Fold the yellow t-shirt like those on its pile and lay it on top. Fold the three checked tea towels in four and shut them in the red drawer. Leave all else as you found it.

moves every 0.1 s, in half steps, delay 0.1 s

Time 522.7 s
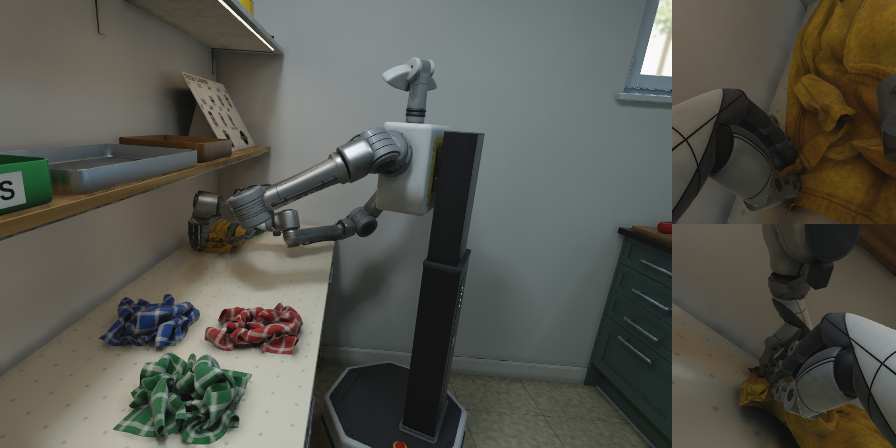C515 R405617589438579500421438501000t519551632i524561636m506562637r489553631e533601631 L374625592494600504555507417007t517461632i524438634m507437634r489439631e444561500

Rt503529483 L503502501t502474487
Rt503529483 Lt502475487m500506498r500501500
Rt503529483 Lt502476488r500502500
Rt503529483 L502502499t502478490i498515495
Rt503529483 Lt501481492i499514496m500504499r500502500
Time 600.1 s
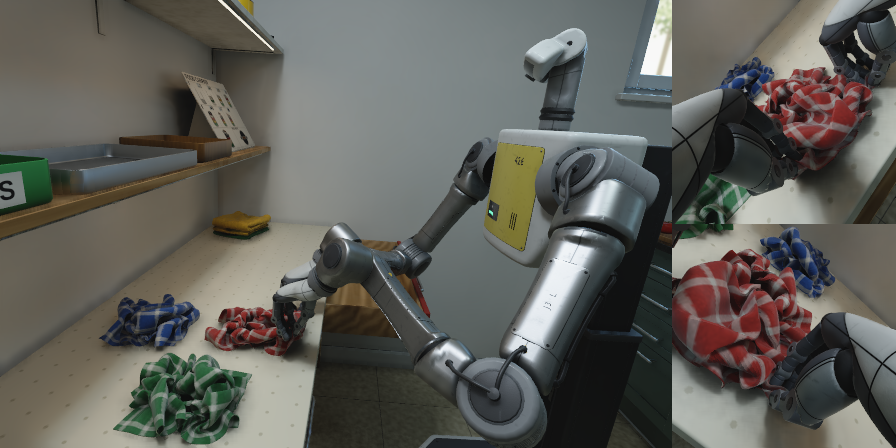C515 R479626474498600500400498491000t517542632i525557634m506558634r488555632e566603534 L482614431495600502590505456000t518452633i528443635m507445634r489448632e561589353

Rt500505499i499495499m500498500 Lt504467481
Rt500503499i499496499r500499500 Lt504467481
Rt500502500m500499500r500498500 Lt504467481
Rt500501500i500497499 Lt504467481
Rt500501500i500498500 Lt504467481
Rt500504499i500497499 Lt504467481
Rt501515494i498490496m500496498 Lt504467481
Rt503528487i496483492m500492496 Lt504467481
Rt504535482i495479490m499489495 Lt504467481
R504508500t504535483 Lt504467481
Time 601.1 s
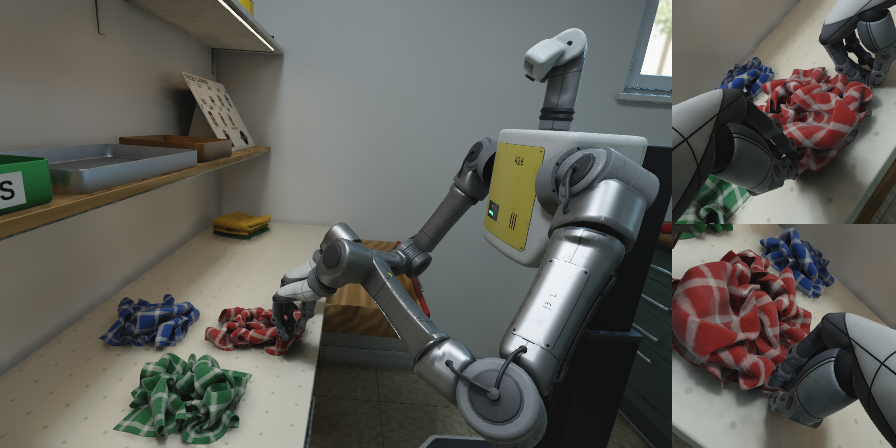C515 R479625474497600500400497491000t517541633i525556635m507557635r488552632e567603534 L482614431495600502590505456000t518452633i528443635m507445634r489448632e561589353

Rt504535482 Lt504467481
Rt504535482i494479490m500489495 Lt504467481
Rt504535482 Lt504467481
Rt504536481m500489494 Lt504467481
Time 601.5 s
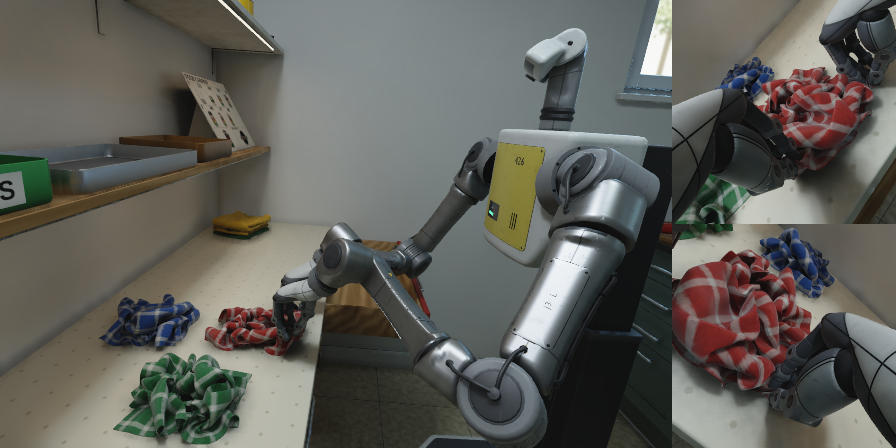C515 R479625474497600500400497491000t517542633i526555635m506556635r488552632e567603534 L482614431495600502590505456000t518452633i528443635m507445634r489448632e561589353

Rt505537481i494478489m499489494 Lt504467481
Rt505537481 Lt504467481
Rt505537481 Lt504467481
Rt505537481 Lt504467481
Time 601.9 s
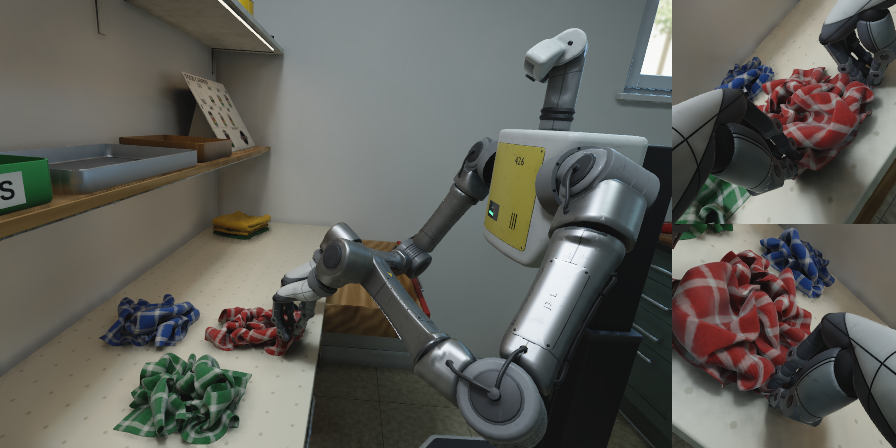C515 R479625474497600500400497491000t517542634i525554635m504554634r488552632e566603534 L482614431495600502590505456000t518452633i528443635m507445634r489448632e561589353

R504502500t505537481i494478489m502490495 Lt504467481
R504492500t505537481 L501496502500498500500t504467481
R503478503t505537481 L501492502t504467481
R504462505500498500500t505537481i494477489m498488494 L503490501500496500500t504467481
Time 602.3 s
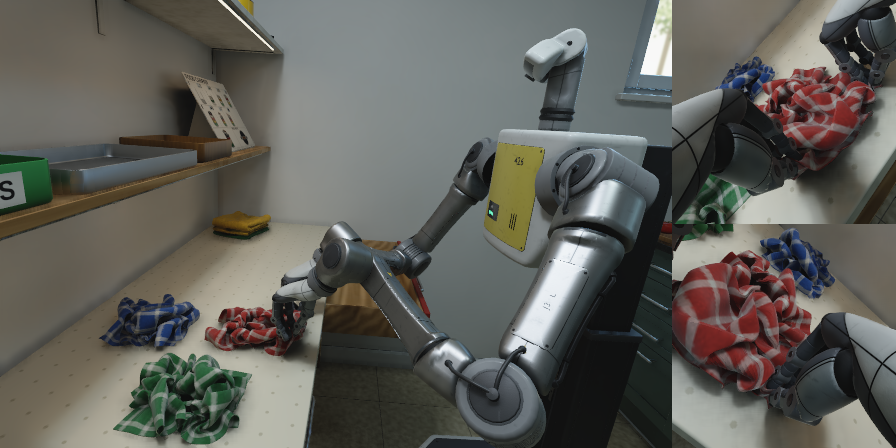C515 R479624474498600500400498491000t517542634i525555636m508554635r488552632e566603533 L481613431495600502590505457000t518452633i528443635m507445634r489448632e561589354

R505452506499498503500t505537481 L502486499501494502500t504467481
R506450508500500504500t505537481i493476488 L502484499502494504500t504467481
R505450511501500506500t505538480 L502480499502492504500t504467481
R505452515501498508500t505538480 L502476499502492505500t504467481
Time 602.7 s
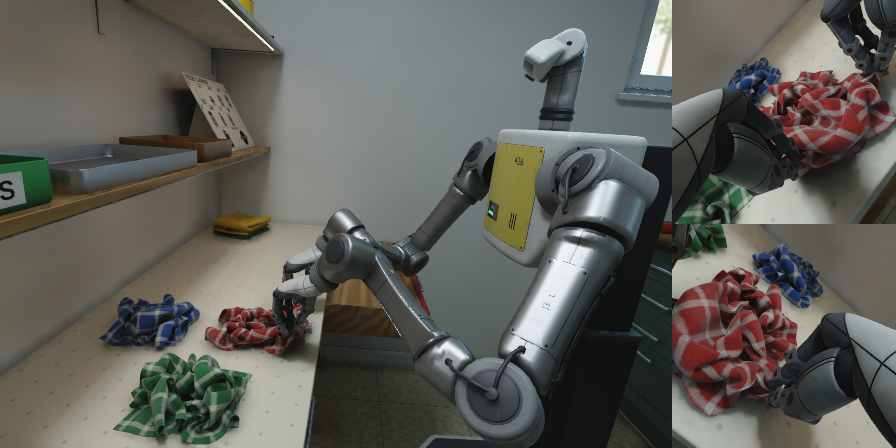C515 R480615475496600499401496491000t517542634i526554636m506554635r488552632e564602534 L481611431494600503592507460000t518452633i528443635m507445634r489448632e561589354

R506452519499500507500t505538480m499488494 L503472501501492508500t504467481
R506452524499500507500t505538480 L503470501501492508500t504467481
R506454528499500507500t505538480m501488494 L502468499502492505500t504467481
R505456531500500509500t505537480m503490495e495490527 L502464499502492505500t504467481
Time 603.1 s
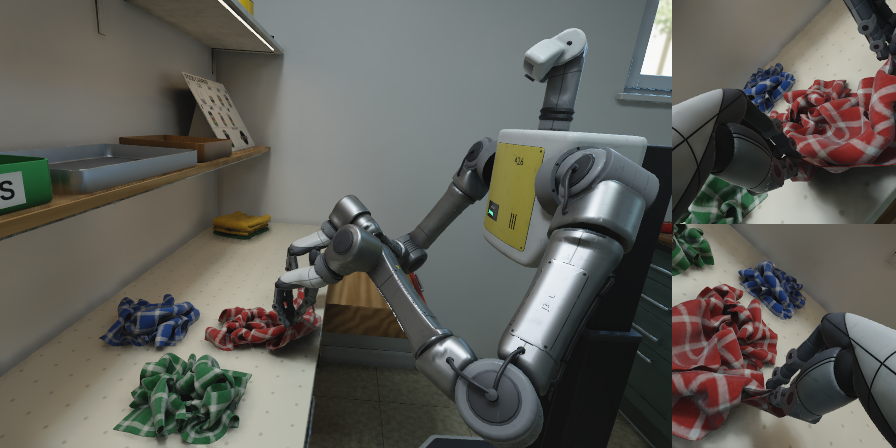C515 R480604480490599499401490490000t517543634i526554636m502552634r488550631e564601537 L481605431488599504593512466000t518452633i528443635m507445634r489448632e561590355

R505456535500500509500t505537480 L502460499501492506500t504467481
R507456539499500507500t505537480 L502456499501492508500t504467481
R507462539499500507500t505537480 L501454497501492508500t504467481
R505466535501500506500t505538480m500489494 L501456497502494505500t504467481
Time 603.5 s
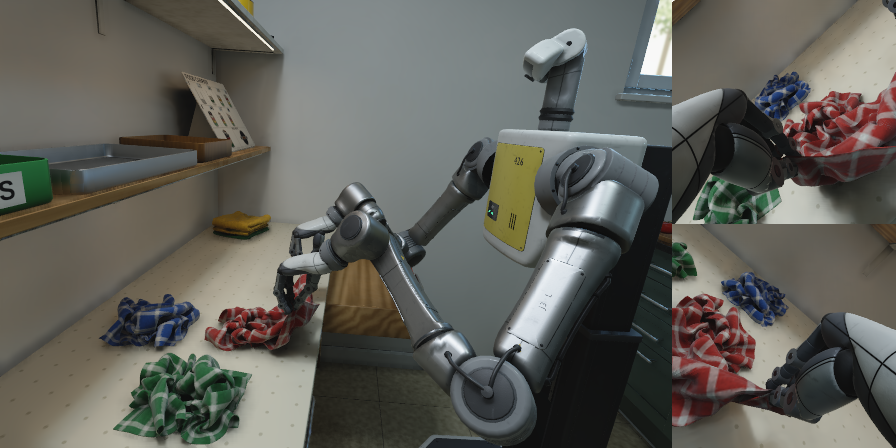C515 R481595487484599498402484490000t517543634i526554636m505552635r488551631e564599543 L481596430483598505595518472000t518452633i528443635m507445634r489448632e559590356

R504472529500500504500t505538480 L502464499502496504500t504467481e485488500
R502480523t505538480i492476488 L502474499501496502500t504467481
R502488514501500502500t505538480 L502484499499498503500t504467481
R502494505t505538480 L502492499t504467481
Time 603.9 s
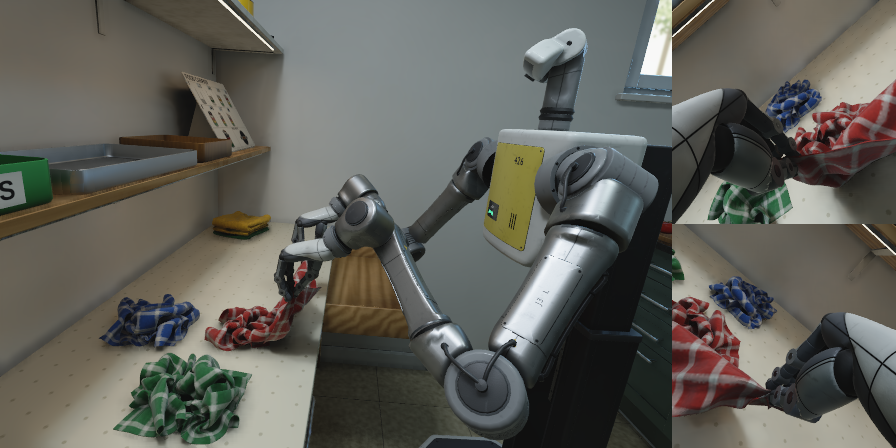C515 R481590494481598498402481490000t517543634i526554636m509553636r488551631e564598548 L481589430481598505595520476000t518452633i528443635m507445634r489448632e557588357

Rt505538480 Lt504467481
Rt505538480 Lt504467481
Rt505538480 Lt504467481
Rt505538480 Lt504467481
Rt505538480 Lt504467481
Rt505538480 Lt504467481
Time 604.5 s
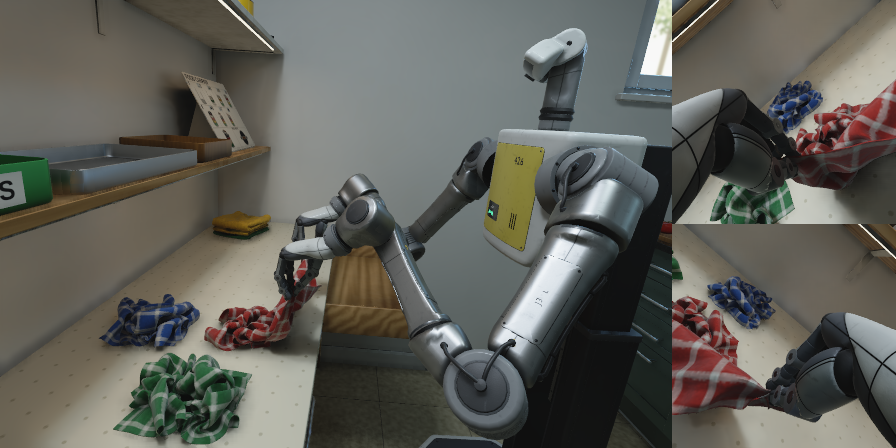C515 R481590494481598498402480490000t517544634i526554636m508554636r488551631e564598548 L481589430480598505595521475000t518452633i528442635m507445634r489448632e557588357

R502492504499500503500t505538480 L503492501501498502500t504467481
R503478507500500504500t505538480 L502480504502498504500t504467481
R503462512499500507500t505538480 L503464507501496506500t504467481
R503450516499500512500t505538480 L502450510502496510500t504467481
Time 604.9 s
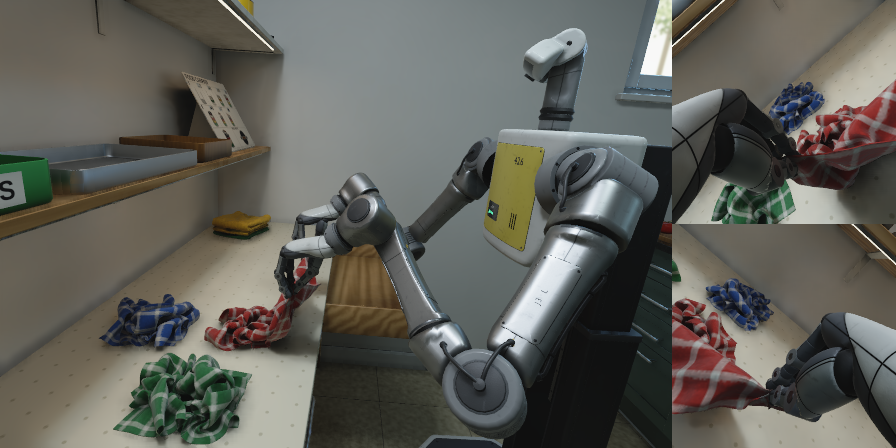C515 R481588495479598498403479490000t517544634i526554636m508554636r488551631e564598549 L481587430479598505595522476000t518452633i528442635m507445634r489448632e556588357

R503440521500498513500t505538480 L503440512503496512500t504467481
R502432523500498513500t505538480m497486493 L503434512502496514500t504467481
R503430525498498514500t505538480 L503432512502494514500t504467481
R503430525498498514500t505539479m498486492e481476522 L501430513504494514500t504467481e464478518
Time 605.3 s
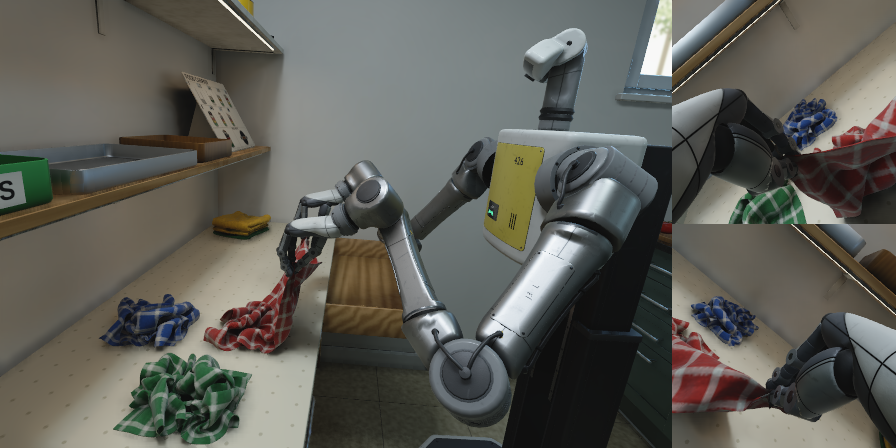C515 R481575499470595497405470489000t517544634i526554636m507554636r488551631e562595552 L481575433470595506593530480000t518452633i528443635m507445634r489448632e551586360

R504430523500498513500t505539479e479474523 L502432514503494512500t504467481
R504430523500500513500t505538479e478476519 L501432513501494513500t504467481
R504434523498500514500t505538479 L503436512501496513500t504467481
R502440519499498512500t505538479 L504442509501496513500t504467481
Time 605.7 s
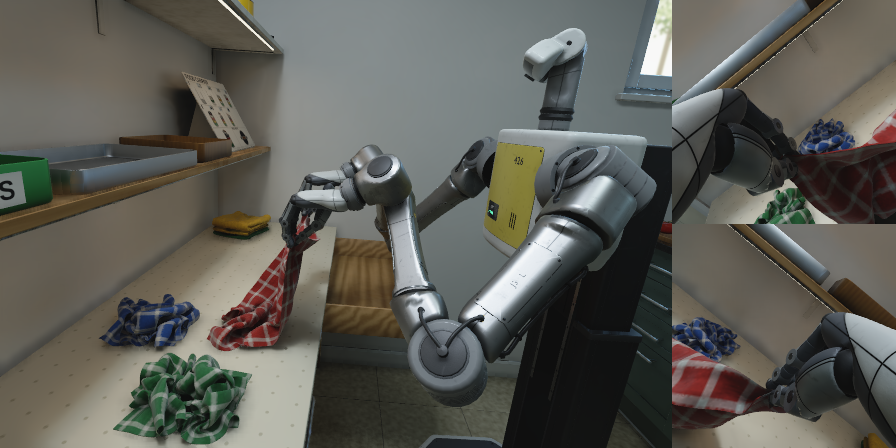C515 R481560504461592495409460489000t517544634i526554636m505553636r488551631e558590556 L480560435461592507591539485000t518452633i528443635m507445634r489448632e544581365

R502450514500498509500t505538479 L503452507502496510500t504467481
R502464510499500507500t505538479 L502466505501496506500t504467481
R502478505500500504500t505538479 L502478504500498504500t504467481
Rt505538479 Lt504467481
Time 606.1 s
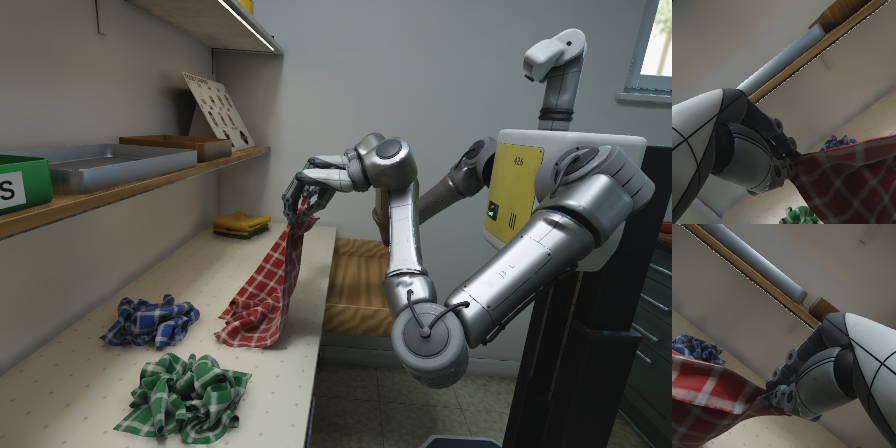C515 R480550507454589494412454489000t517544634i526554636m505553636r488551631e554586559 L480550437454589507588546488000t518452633i528443635m507445634r489448632e538577369

Rt505538479 L502498499501500502500t504467481
Rt505538479 Lt504467481
Rt505538479 Lt504467481
Rt505538479 Lt504467481
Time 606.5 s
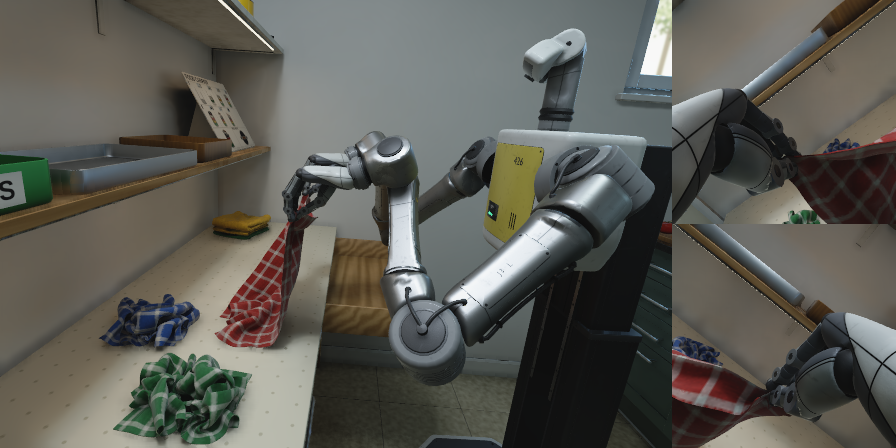C515 R480549508454588494412453488000t517544634i526554636m505553636r488551631e554586559 L480549438453588507587547488000t518452633i528443635m507445634r489448632e538577369

Rt505538479 Lt504467481
R503496501t505538479 L504496498t504467481
R502488499t505538479e503490501 L504486498t504467481e501486497
R502474499t505538479e503478501 L502474499t504467481e501474497
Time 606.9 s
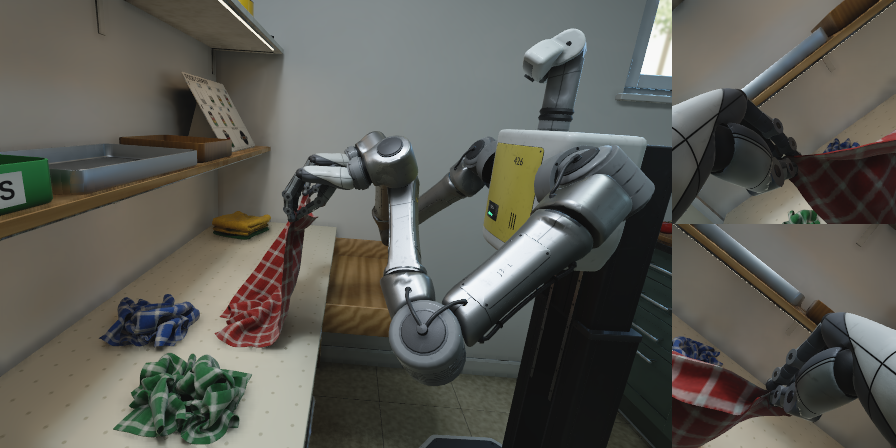C515 R480549508454588494412453488000t517544634i526554636m505553636r488551631e554586559 L480549438453588507587547488000t518452633i528443635m507445634r489448632e538577369

R504464498t505538479e503466501 L502464499t504467481e501466497
R504456498t505538479e500460500 L504456498t504467481e500460500
R502446499t505538479e495452498 L504446498t504467481e496452502
R502444499t505538479e493452499 L502446499t504467481e495450502
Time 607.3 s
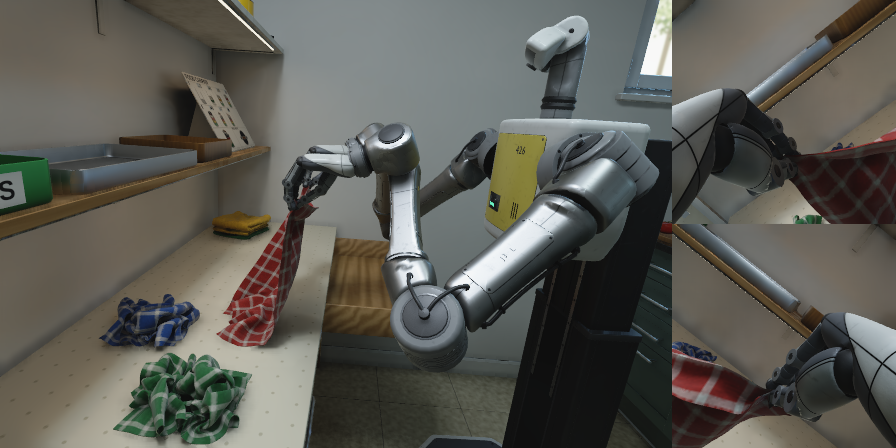C515 R480542508453588494412453488000t517544634i526554636m505553636r488551631e554578559 L480541437453588507587547488000t518452633i528443635m507445634r489448632e538570369

R504448498t505538479e496454500 L502450499t504467481e496452502
R504452498t505538479e500456500 L502454499t504467481e498456501
R502456499t505538479e503458501 L504454500t504467481e500458500
R502456499t505538479e503458501 L504456500t504467481e500458500
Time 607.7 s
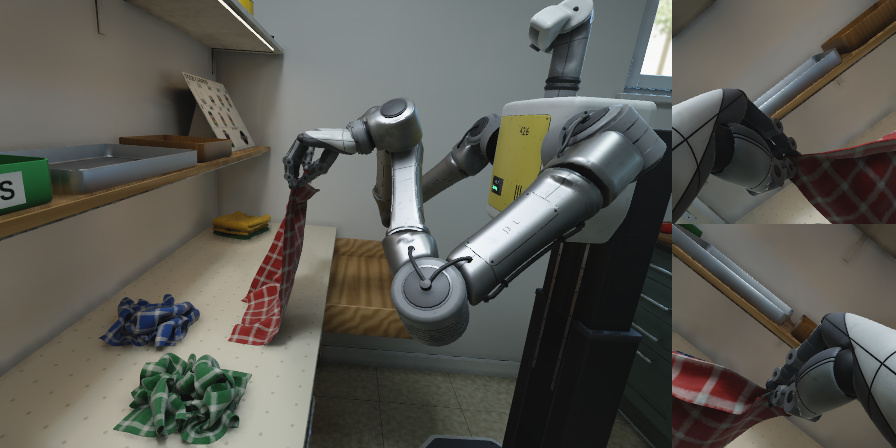C515 R480531508453588494412453488000t517544634i526554636m505553636r488551631e553568559 L480531437453588507587547488000t518452633i528443635m507445634r489448632e537559369

R504456498t505538479e502458499 L502456499t504467481e499458498
R504454498t505538479e500458500 L502456499t504467481e499458498
R502456499t505538479e500460500 L504456498t504467481e499458498
R502456499t505538479e502460499 L504456498t504467481e500460500
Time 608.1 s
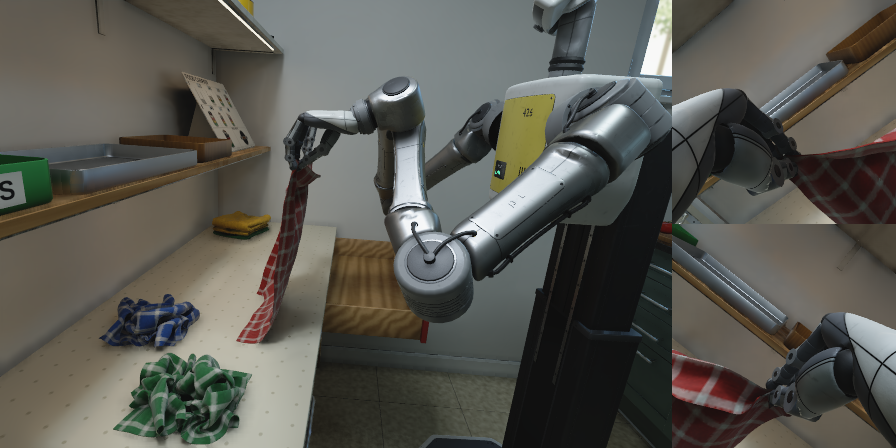C515 R480521508453588494412453488000t517544634i526554636m505553636r488551631e553559559 L480521438453588507587547488000t518452633i528443635m507445634r489448632e537550369

R504456498t505538479e502460499 L502456499t504467481e500458500
R504456498t505538479e503458501 L502456499t504467481e501458497
R504456498t505538479e503458501 L504456498t504467481e501458497
R502456499t505538479e503458501 L504456498t504467481e502458499
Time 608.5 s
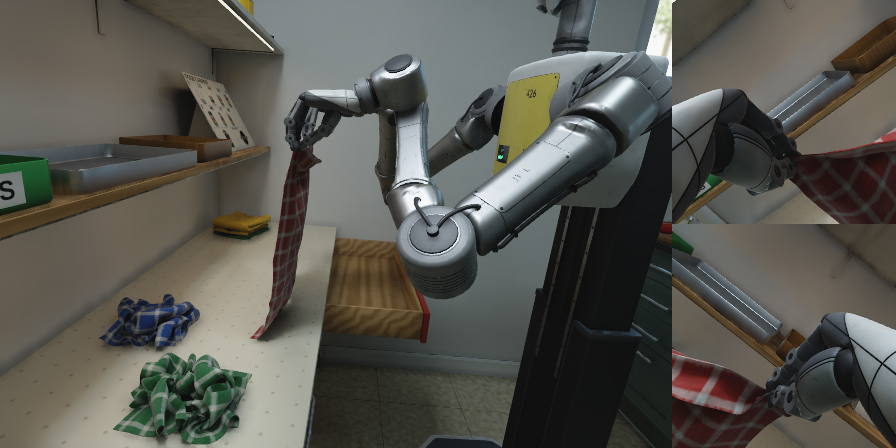C515 R480512508453588494412453488000t517544634i526554636m505553636r488551631e553549559 L480512438453588507587547488000t518452633i528443635m507445634r489448632e537541369

R502458499t505538479e504460500 L504460498t504467481e504460498
R504466498t505538479e511466499 L502466499t504467481e506464495
R504476498t505538479e509478500 L502476499t504467481e505474496
Rt505538479 Lt504467481
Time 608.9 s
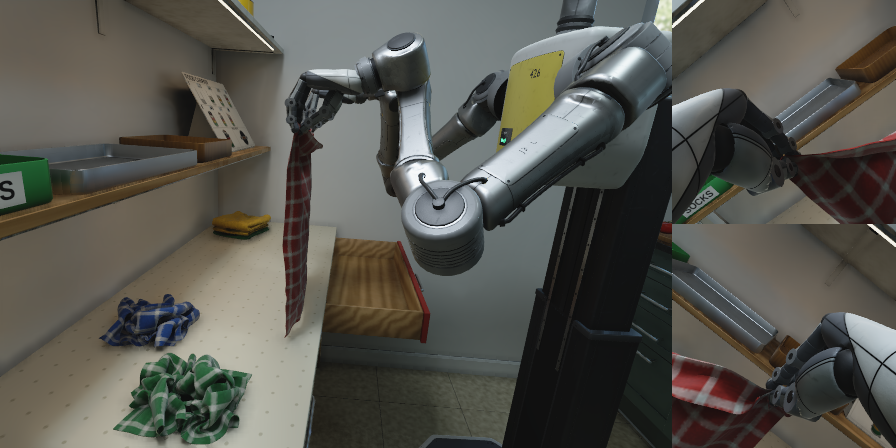C515 R480504508454588494412453488000t517544634i526554636m505553636r488551631e554541559 L480504438453588507587547488000t518452633i528443635m507445634r489448632e538532369

Rt505538479 Lt504467481
Rt505538479 Lt504467481
Rt505538479 Lt504467481
Rt505538479 Lt504467481
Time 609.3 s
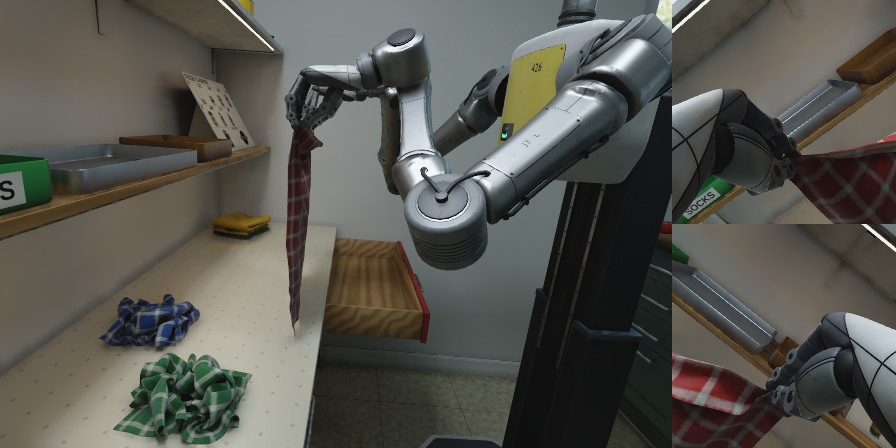C515 R480503508453588494412453488000t517544634i526554636m505553636r488551631e554540559 L480503438453588507587547488000t518452633i528443635m507445634r489448632e538531369

Rt505538479 Lt504467481
Rt505538479 Lt504467481
Rt505538479 Lt504467481
Rt505538479 L503498497t504467481
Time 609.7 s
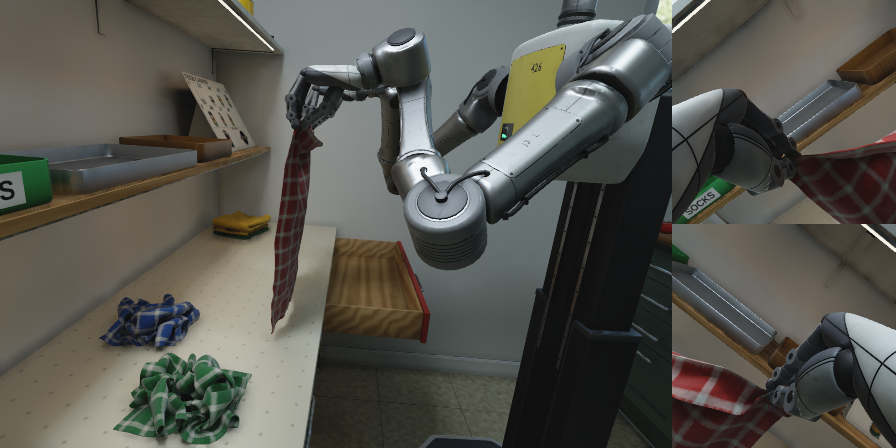C515 R480503508453588494412453488000t517544634i526554636m505553636r488551631e554539559 L480503438453588507587547488000t518452633i528443635m507445634r489448632e538531369

R500496496t505538479 L500498491t504467481
R498496490t505538479 L500498485500498500500t504467481
R496498486498502501500t505538479 L498498477t504467481
R495498485498504501500t505538479 L497498473500498500500t504467481
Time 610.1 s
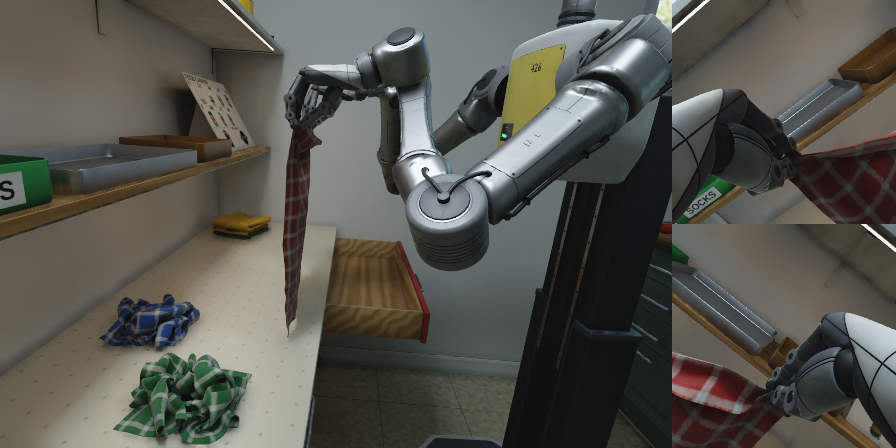C515 R480503507453588494412453488000t517544634i526554636m505553636r488551631e553539558 L479503436453588506588547488000t518452633i528443635m507445634r489448632e539531368

R497496484t505538479 L497496473500498500500t504467481
R496496486t505538479 L496496477500498500500t504467481
R498498490500502500500t505538479 L499498483500498500500t504467481
R499498494t505538479 L499498489t504467481
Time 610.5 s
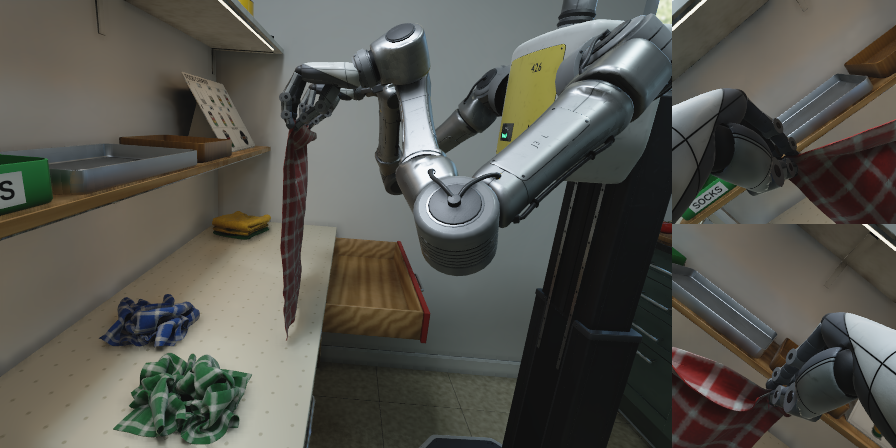C515 R478502504453588494412453490000t517544634i526554636m505553636r488551631e551539555 L478503431454588506588547490000t518452633i528443635m507445634r489448632e540531364

Rt505538479 Lt504467481
Rt505538479 Lt504467481
Rt505538479 Lt504467481
Rt505538479 Lt504467481
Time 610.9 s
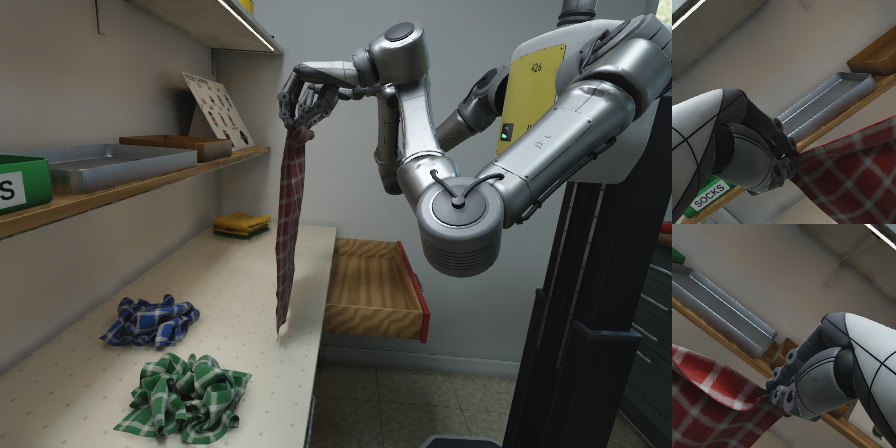C515 R478502503453588495412453491000t517544634i526554636m505553636r488551631e551539555 L477503429454588505588547490000t518452633i528443635m507445634r489448632e541531363

Rt505538479 Lt504467481
Rt505538479 Lt504467481
R504496498t505538479 Lt504467481
Rt505538479 Lt504467481
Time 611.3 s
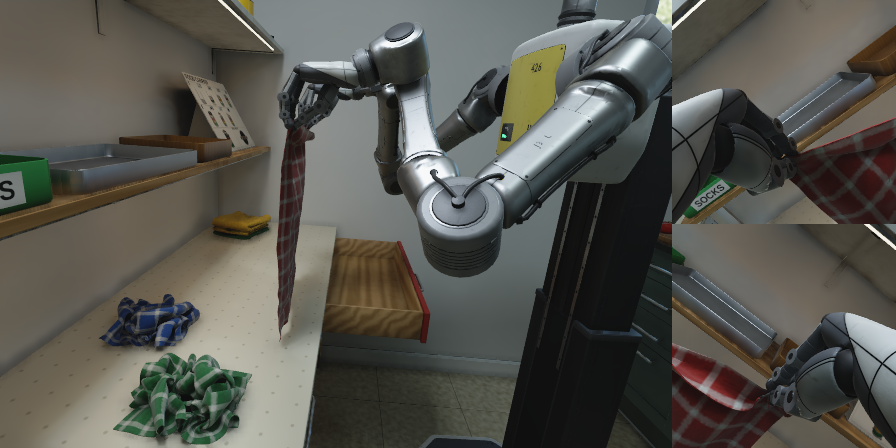C515 R478502503453588495412453491000t517544634i526554636m505553636r488551631e551539555 L477503429454588505588547490000t518452633i528443635m507445634r489448632e541531363

Rt505538479 Lt504467481
Rt505538479 Lt504467481
Rt505538479 Lt504467481
Rt505538479 Lt504467481
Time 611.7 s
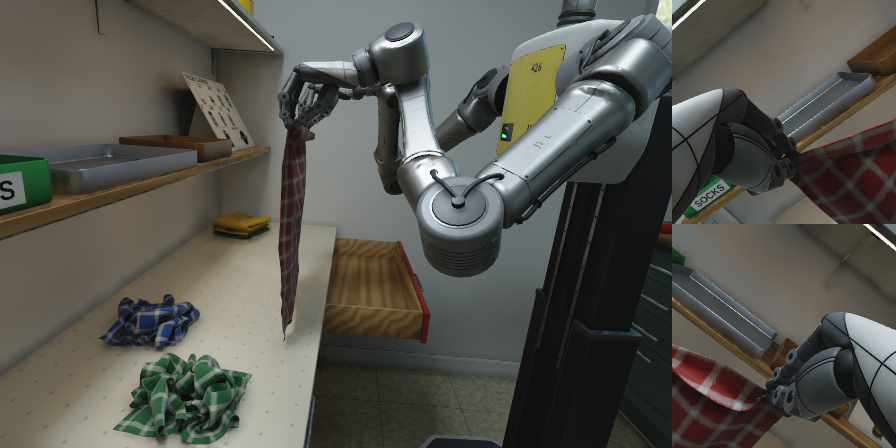C515 R478502503453588495412453491000t517544634i526554636m505553636r488551631e550539554 L477503429454588505588547490000t518452633i528443635m507445634r489448632e541531363

Rt505538479 Lt504467481 B499498500
Rt505538479 Lt504467481 B495492499
Rt505538479 Lt504467481 B489483499
Rt505538479 Lt504467481 B484474498
